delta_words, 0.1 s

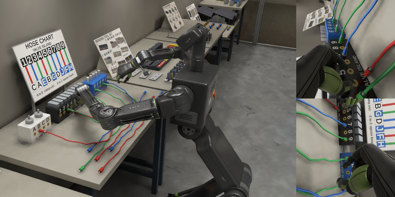R -121 821 1968, -21 86 47, -91 0 -41, 13, tips 15 27 124, 15 67 125, 7 43 74, -10 41 66, -21 39 59. L -363 885 1763, -59 74 32, -41 5 -91, 13, tips 15 -27 124, 15 -67 126, 7 -43 74, -10 -40 66, -21 -39 60. Base. Camera 1804, 2 43 90, 100 -5 0

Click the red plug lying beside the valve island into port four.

R right 0 tipaway 0t500501500i500500500m500500500r500500499l501500499 L down 26 near 1 tipnear 3 tipleft 2 close 2t500498500i500502500m500500500r500500500l500500500 B500500500
